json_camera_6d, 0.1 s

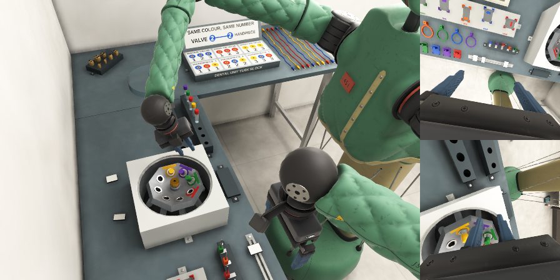R -80 31 1040, 36 56 75, 90 -41 -13, 31. L 150 197 638, -2 69 73, -31 -69 65, 110. Base. Camera 947, 2 -69 -73
{"right": {"position": [-0.080, 0.031, 1.040], "rotation": [-0.232, -0.720, 0.655, 0.904, -0.407, -0.128], "gripper": 0.031}, "left": {"position": [0.150, 0.197, 0.638], "rotation": [-0.951, 0.214, -0.224, -0.310, -0.694, 0.650], "gripper": 0.110}, "base": [0.000, 0.000, 0.000]}

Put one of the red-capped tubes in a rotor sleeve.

{"right": {"position": [-0.074, -0.007, 1.079], "rotation": [-0.179, -0.734, 0.655, 0.938, -0.329, -0.112], "gripper": 0.031}, "left": {"position": [0.150, 0.198, 0.638], "rotation": [-0.951, 0.215, -0.224, -0.310, -0.694, 0.650], "gripper": 0.110}, "base": [0.000, 0.000, 0.000]}
